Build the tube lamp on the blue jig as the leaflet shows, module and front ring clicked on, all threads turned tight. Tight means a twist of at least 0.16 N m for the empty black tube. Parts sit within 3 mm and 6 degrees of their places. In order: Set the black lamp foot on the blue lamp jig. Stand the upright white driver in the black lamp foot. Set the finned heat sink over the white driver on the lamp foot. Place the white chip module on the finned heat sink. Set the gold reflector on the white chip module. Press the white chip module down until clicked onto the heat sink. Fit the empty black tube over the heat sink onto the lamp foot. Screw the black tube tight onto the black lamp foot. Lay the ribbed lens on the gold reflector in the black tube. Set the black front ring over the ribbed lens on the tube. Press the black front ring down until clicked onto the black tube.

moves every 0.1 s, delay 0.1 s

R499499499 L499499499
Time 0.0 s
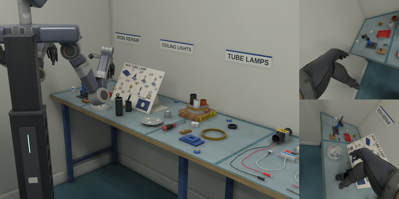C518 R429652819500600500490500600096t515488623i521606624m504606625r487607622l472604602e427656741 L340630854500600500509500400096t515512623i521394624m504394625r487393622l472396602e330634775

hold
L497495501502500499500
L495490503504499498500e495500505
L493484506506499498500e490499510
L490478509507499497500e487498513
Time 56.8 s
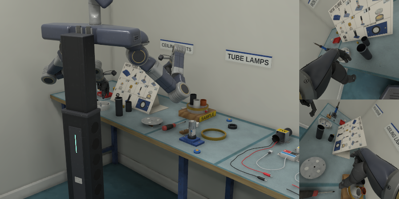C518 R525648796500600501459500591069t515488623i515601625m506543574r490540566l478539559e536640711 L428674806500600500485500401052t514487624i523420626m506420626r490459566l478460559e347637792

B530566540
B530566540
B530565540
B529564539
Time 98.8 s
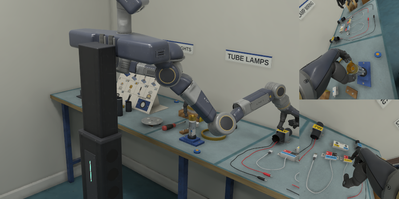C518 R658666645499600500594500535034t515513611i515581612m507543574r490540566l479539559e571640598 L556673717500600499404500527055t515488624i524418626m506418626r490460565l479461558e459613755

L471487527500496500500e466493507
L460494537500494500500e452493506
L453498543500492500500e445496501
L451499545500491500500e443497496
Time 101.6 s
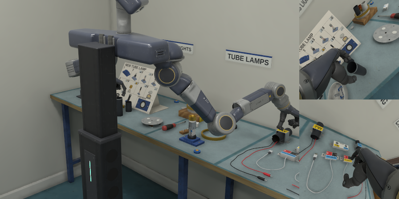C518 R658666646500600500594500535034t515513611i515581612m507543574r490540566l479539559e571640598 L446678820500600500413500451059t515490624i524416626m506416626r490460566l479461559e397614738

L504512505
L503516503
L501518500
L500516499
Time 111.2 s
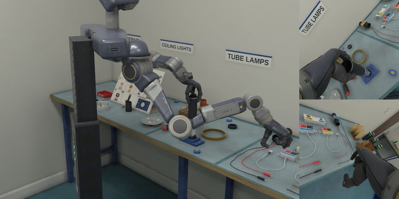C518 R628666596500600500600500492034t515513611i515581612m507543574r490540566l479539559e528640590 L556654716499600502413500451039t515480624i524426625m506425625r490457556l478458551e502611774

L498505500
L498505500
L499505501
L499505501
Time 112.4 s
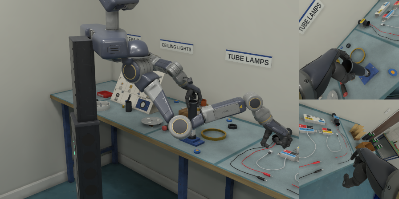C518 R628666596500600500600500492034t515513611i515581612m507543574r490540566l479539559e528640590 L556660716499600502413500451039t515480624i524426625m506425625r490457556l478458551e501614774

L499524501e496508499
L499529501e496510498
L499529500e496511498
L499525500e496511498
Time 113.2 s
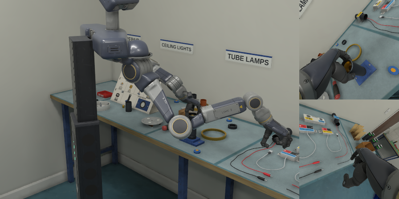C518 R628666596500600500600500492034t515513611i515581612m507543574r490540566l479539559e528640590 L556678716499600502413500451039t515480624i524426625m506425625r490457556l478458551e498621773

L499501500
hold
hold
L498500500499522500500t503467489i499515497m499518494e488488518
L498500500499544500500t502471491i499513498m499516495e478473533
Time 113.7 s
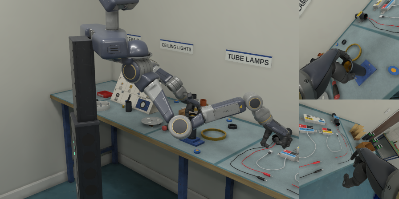C518 R628666596500600501600500492034t515513611i515581612m507543574r490540566l479539559e528640590 L556679716499600502411500455039t514480624i524426625m506425625r490457556l478458551e498621772

L497501501500552499500t502474492i499512498m500515495
L497501501500551499500t502476493i499511498m500514495e485458526
L498501500500542500500t502477494i499510498m500513496
L499501500499532500500t502478495i499509499
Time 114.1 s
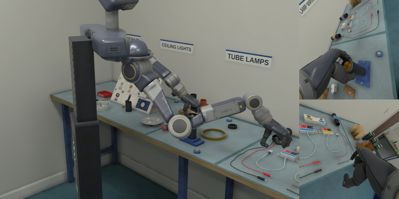C518 R628666597500600500600500492034t515513611i515581612m507543574r490540566l479539559e529640590 L556679717501600502404501527040t515480624i524426625m506425625r490457556l478458551e489607786

L498501499499527500500t501479495m500512497e513456497
L497501500500525500500i499508499
L498501501500521500500e522456483
L500501501500516500500e511481490
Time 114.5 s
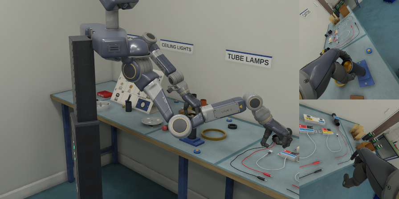C518 R628665597500600500600500492034t515513611i515581612m507543574r490540566l479539559e528639590 L555679716502600501420501560040t514481624i524426626m506425625r490457556l478458551e494587785

L500500500500514500500t501480496
L499500499500514500500m500511497
L498501500499514500500t501480496
L498501500499514500500e487538507
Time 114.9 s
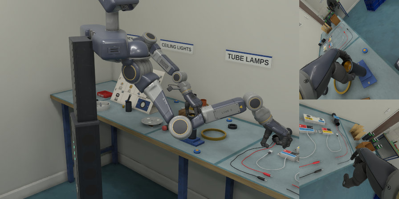C518 R628666596500600500600500492034t515513611i515581612m507543574r490540566l479539559e529640590 L556679717502600501437501578040t514481624i524426626m506425625r490457556l478458551e494586785

L499500499500514500500e488536504
L499500499500521500500e491543498
L499500499500534500500e498550489
L499501500500544500500
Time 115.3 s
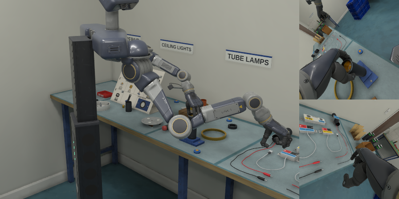C518 R628666597500600500600500492034t515513611i515581612m507543574r490540566l479539559e528640590 L556679717503600500463501593040t515481624i524426626m506425625r490457556l478458551e489602787

L499501500500549500500
L499501499500552500500e539502467
L499501499500553500500
L499500499500547500500t500487498i499505499m500507498e538492462
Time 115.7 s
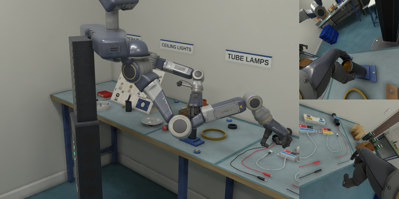C518 R628666597500600500600500492034t515513611i515581612m507543574r490540566l479539559e529640590 L556679717503600498535501594040t515481624i524426626m506425625r490457556l478458551e499612777

L499500498500527500500t500497500i500501500m500502500
Lt500501500i500499500m500499500
Lt500502500i500497500m500497500
Lt499503500i500496500m500496500
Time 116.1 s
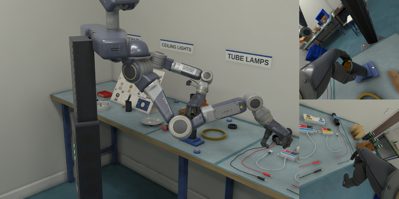C518 R628666596500600500600500492034t515513611i515581612m507543574r490540566l479539559e528640590 L556679716502600497564501577044t516483624i524425626m506424626r490457556l478458551e509609767

hold
Lm500499500
hold
L498499501500494500500
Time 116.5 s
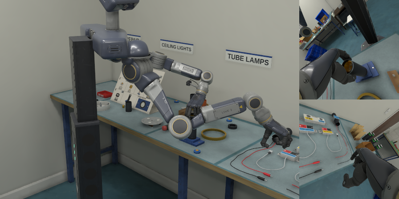C518 R628666596500600500600501492034t515513611i515581612m507543574r490540566l479539559e528640590 L556679716502600497564501577050t515486624i524422626m506421626r490457556l478458551e509609767

L498500501500474500500t500499499
L498500501500457500500e468507532
L498499501500450500500
L497499501499450500500e463502530
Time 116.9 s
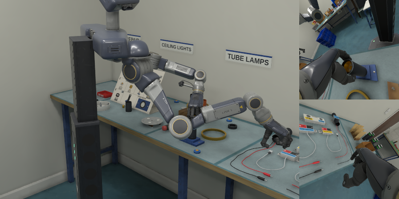C518 R628666596500600501600501492034t515513611i515581612m507543574r490540566l479539559e528640590 L556680717503600499524500597050t515486624i524422626m506421626r490457556l478458551e501611775

L498498500499453500500i500499500
L499499500500457500500e480483519
L500499499500463500500t500500501r500502504l500501504
L499499499499469500500r500501504l500501503e500473507
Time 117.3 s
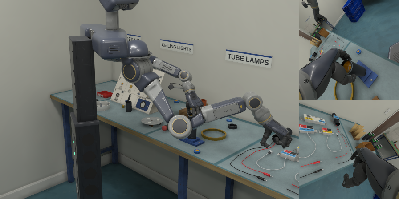C518 R628666597500600500600500492034t515513611i515581612m507543574r490540566l479539559e528640590 L556680717502600501457500590049t515486623i524421626m506421626r490457556l478458551e488608786

L499499500499472500500t500499501r500502507l501502506e500483504
L498500500500473500500i500501500r500500504l500501502e493508502
L498500499500471500500r500500504l501502503e485534499
L499499500500469500500r500500502l501501503
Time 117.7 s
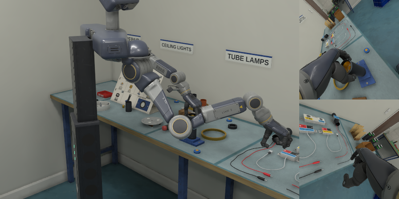C518 R628666596500600500600501492034t515513611i515581612m507543574r490540566l479539559e529640590 L556680716502600501424500565049t515485625i524421626m506421625r490459562l478460556e486603789

L500499501500468499500r500500502
L501499501500463499500r500500502
L501499500500455500500l500500501
L500499500501450500500r500501501e515540465
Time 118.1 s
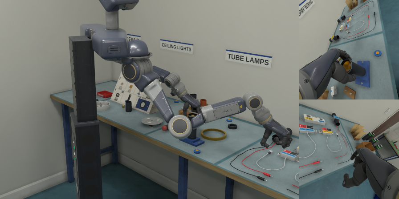C518 R628666597500600500600500492034t515513611i515581612m507543574r490540566l479539559e528640590 L556679716501600501401501517048t515485625i524422626m506421626r490459565l479461559e480621784

L500500500501448500500t500499500i500502500m500501500r500501501
L499500500501461500500t500495500i500506500m500505500e521519468
L498500500501483500500
Lt500495500i500506500m501500500
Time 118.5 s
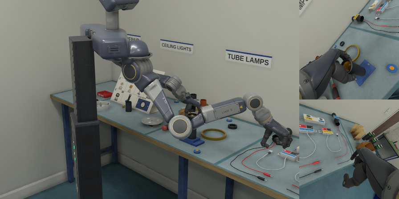C518 R628666596500600500600500492034t515513611i515581612m507543574r490540566l479539559e529640590 L556679716500600502411501455044t515483625i524425626m506423626r490460566l478461559e487635770

Lt500496499i499503499m500502499
Lt501489498i499506499m500506498r500500498l500499499
Lt501483496i499509498m500510497r500500497l501500497
L499500500500514500500t501481496i499510498m500510497l501499497
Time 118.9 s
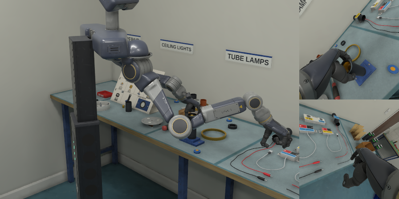C518 R628666597500600500600500492034t515513611i515581612m507543574r490540566l479539559e528640590 L556679716500600502411501455041t515481624i524426626m506424625r490460565l478461559e488635769

L499500501500535500500t501481496i499510498m500511498r500500497e483483529
L498500502500548500500r500500497l501499498
L497500502500553500500l500500498e484460537
L498500501499548500500r500500497l500500498
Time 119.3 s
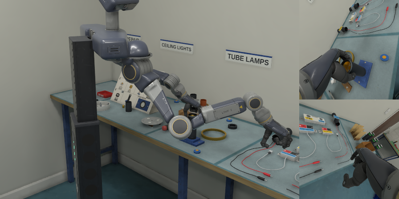C518 R628666596500600501600501492034t515513611i515581612m507543574r490540566l479539559e529640590 L556679716500600503400500497040t516480624i524427625m506424625r490460562l479460556e482629779

L499500501499539500500
L499500501499535500500r500499497l500499498
L499500501500533499500
L500500502500530499500
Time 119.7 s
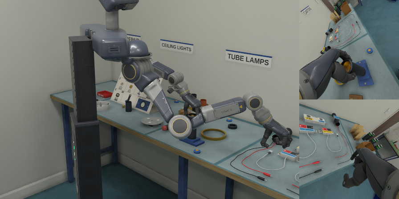C518 R628666597500600500600500492034t515513611i515581612m507543574r490540566l479539559e529640590 L556679716501600502421500562040t516481624i524427625m506425625r490459559l478460553e483610788

L500500502499529499500r500499498l500499498
L500500501499530500500
L500500500500536500500e505534485
L500500500500543499500
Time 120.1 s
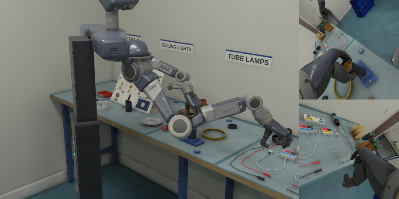C518 R628666597500600500600500492034t515513611i515581612m507543574r490540566l479539559e529640590 L556679717502600501457500590040t516481624i524427625m506425626r490458557l478459551e486608787

L499500500499549500500t499481496r500498499
L500500500499552500500
L500500499499553500500
L499500499500553500500t499482496m500509497e545488460
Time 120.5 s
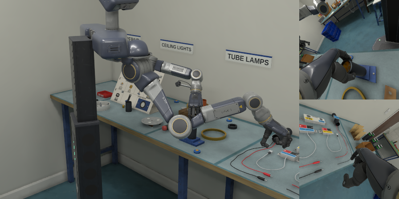C518 R628666597500600500600500492034t515513611i515581612m507543574r490540566l479539559e528639590 L556679717503600498528501596040t516481624i524427625m506425626r490457556l478459551e496615777

L499500499500539500500t499491499i499504500m500505499
L499500499500518500500t500501500i500499500m500500501
Lt500502500i500498500m500498500
Lt500502500i500497500m500497500
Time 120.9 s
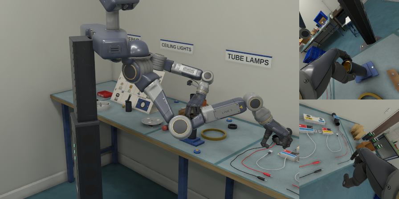C518 R628666596500600501600501492034t515513611i515581612m507543574r490540566l479539559e528640590 L556679717502600498567501574042t516482624i524426626m506424626r490457556l478459551e509612766

L499500500t500503500i500496500m500496499
Lt499505500i500493500m500495500r500501502l500501502
Lt499505500i500495500m500497500r500502506l500501503
Lt499503500m500499500r500502504l501502506
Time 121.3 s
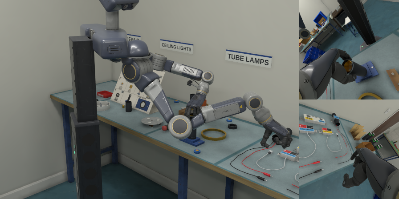C518 R628666596500600500600500492034t515513611i515581612m507543574r490540566l479539559e528640590 L556679717502600497568501574052t516487624i524421626m506419626r490457557l478459552e509612765

Lt499500500i499499500r500502506l500500504
Lr500501505l500500502
Lr500501505l500500502
Lr500500502
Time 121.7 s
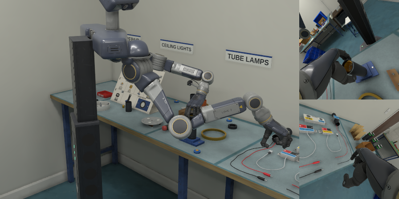C518 R628666596500600500600500492034t515513611i515581612m507543574r490540566l479539559e528640590 L556679717502600498568501574054t515488624i524419626m506419626r490460564l478460556e509612765

Lr500500501
Ll500500502
Lt500499500i500501500m500501500l501501502
L498500501500486500500t500497500m500502500
L496500502500465500500t500491499i500504499m500505499r500500499l501500499e473509528
L496500503500452500500t500497500i500502500m500502500r499500500l500499500e461511536
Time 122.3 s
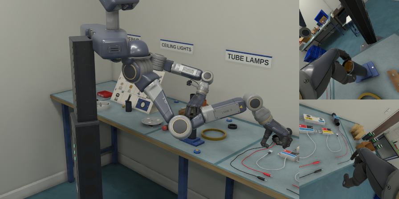C518 R628666596500600501600501492034t515513611i515581612m507543574r490540566l479539559e528640590 L556679716502600498561501579052t515487624i523419626m506420626r490460566l479461559e507613767

L497499502499448500500t501491499i500505500m500505499r500500498l500499499e457510534
L498498500499449500500t500503500i500500501m500499500r500500501l500500501
L498499499499452500500i500499500e466501522
L498499499500455500500
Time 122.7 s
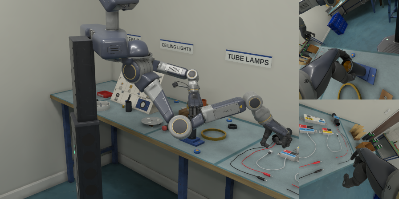C518 R628666597500600500600500492034t515513611i515581612m507543574r490540566l479539559e528640590 L556680718502600500491501600044t515482624i524423626m506423625r490460565l479460559e490617782

L499499500500459500500e481497511
L499500499499462500500e480516502
L498500499499463500500e480531494
L499499500500462500500t501500500
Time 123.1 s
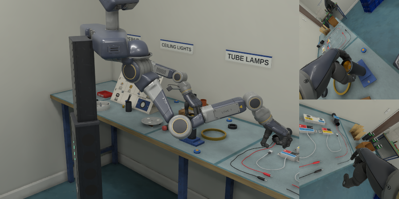C518 R628666596500600501600500492034t515513611i515581612m507543574r490540566l479539559e528639590 L555680717502600501434501575049t515485624i523421625m506421625r490460566l479461560e479618787

L500499501501460500500
L500499501501456500500
L500499501500451500500
L500499501500448500500m500501500
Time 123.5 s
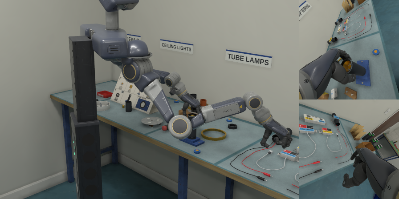C518 R628666597500600500600500492034t515513611i515581612m507543574r490540566l479539559e529640590 L555679717501600501403500524049t515485624i523421625m506421625r490460566l479461560e475633779

L500500501501448500500t500497500i500502500m499500500e525524459
L499501501502464500500t500490500i500510500m500499500
L498501500501486500500t500495500i500502500m500502500
Lt500491499i500504499m500506499r500500497l500500498
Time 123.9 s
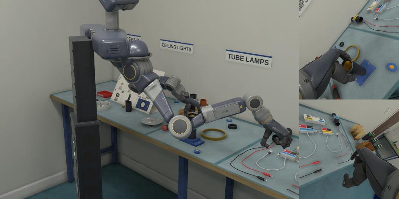C518 R628666596500600500600500492034t515513611i515581612m507543574r490540566l479539559e529640590 L556679717500600502410501456045t515482624i524423626m506421625r490460566l479461560e481644764

L498500502t501486497i499507498m500509498
Lt501485497i499509498m500509498r500500497l501500497
L499500501501501500500t502483496i499511498m500510498r500500497l501499497
L499500500501518500500r500500497
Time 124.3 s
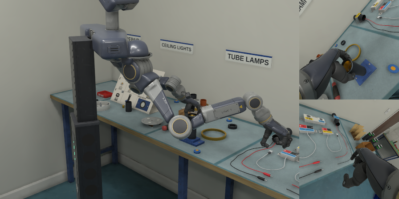C518 R628666597500600500600500492034t515513611i515581612m507543574r490540566l479539559e529640590 L555679717500600502411501454041t515480624i524424625m506423625r490460564l479461558e482644764

L499500500500539500500r500500497l500500498e480485531
L498500502500550500500r500500497l500500498
L497500502500552500500e487465540
L497500501499548500500t500483497i498510499r500499497l500499498
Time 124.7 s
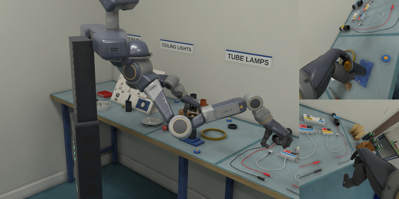C518 R628666596500600501600501492034t515513611i515581612m507543574r490540566l479539559e529640590 L556679717500600503400501491040t516480624i524425625m506424625r490460560l479460555e476638774

L498501500499543500500
L499501501500540500500
L498501501500538500500r499499499l500499498
L499501501499538500500
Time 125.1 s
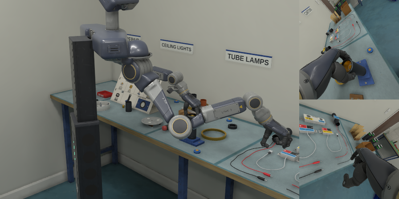C518 R628666597500600500600500492034t515513611i515581612m507543574r490540566l479539559e529640590 L555679717502600502418501557040t516480624i524424625m506424625r491459557l479459553e477622786

L499501501499540500500
L498500501500543500500r500498499
L498500500500547500500
L499501500500551500500e540495475
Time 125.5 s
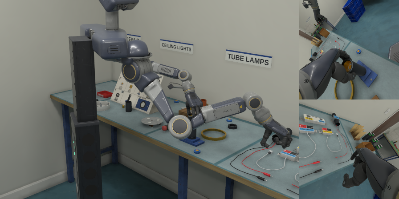C518 R628666596500600500600500492034t515513611i515581612m507543574r490540566l479539559e529640590 L556679718503600500471500596041t516480624i523425625m506424625r490458556l478458551e485619784

L499501500500553500500
L499500500500553501500e546488463
L498500500500548501500t500487498i500507499m500506499
L498500499499529500500t500496500i500502500m500502500
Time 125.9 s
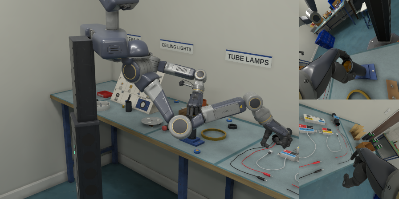C518 R628666596500600500600500492034t515513611i515581612m507543574r490540566l479539559e528640590 L556679718502600498547500588041t516480624i523425625m506424625r490457556l478458551e502615772

Lt500501500i500499500m500499500
Lt500502500i499497500m500497500
Lt500502500i500497500m500496500
hold
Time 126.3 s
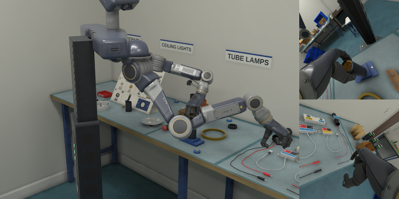C518 R628666596500600500600500492034t515513611i515581612m507543574r490540566l479539559e528640590 L556679717502600497567501574044t516483625i524424625m506423625r490457556l478458551e508614766

L499500500501495500500i500499500m500501500e500497502
L498500500501476500500m500501500
L498499501500457500500t500499499e467511531
L497499502499449500500
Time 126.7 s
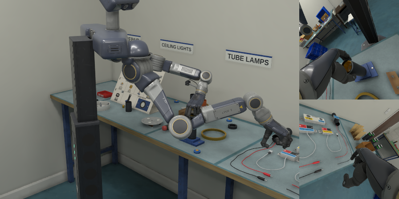C518 R628666596499600501600501492034t515513611i515581612m507543574r490540566l479539559e528640590 L556680717502600499555500583048t516485625i523422625m506422625r490457556l478458551e505614769

L498499501499448500500e458510529
L499499500499451500500t500501500r500501502l500501501
L499499499500454500500
L499499499500456500500
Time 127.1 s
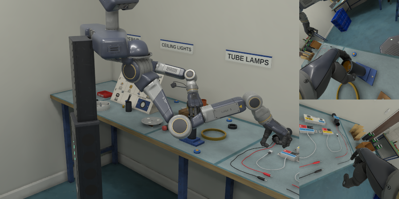C518 R628665597500600500600500492034t515513611i515581612m507543574r490540566l479539559e528639590 L555680718502600500482501598047t516484624i523422625m506421625r490457556l478459551e487619782

L499499499499459500500r500500502l500500501e479508507
L498499500499461500500l501500502e478526496
L498500500500461500500e482534488
L500499501501460500500r500501501
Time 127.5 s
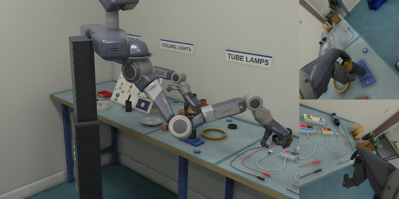C518 R628666596499600500600501492034t515513611i515581612m507543574r490540566l479539559e529640590 L555680717502600501428501569048t516484624i523422625m506421625r490458559l478459553e476624785

L500499501501457500500m500501500r500501501l500501501
L501499500500451500500
L501500501500448500500l500500501
L500500501501447500500e522524459
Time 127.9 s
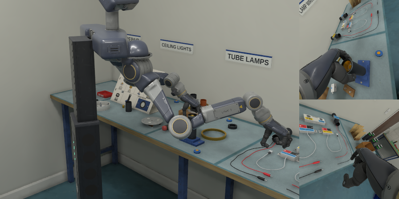C518 R628666597500600500600500492034t515513611i515581612m507543574r490540566l479539559e529640590 L556679717501600501401500510048t516484624i523421625m506421625r490459560l478460554e473639774

L498500501501459500500t499495500i500505500r500501506l501501505
L498500500501480500500
Li501500500
Lt500500501i500501500m500501500
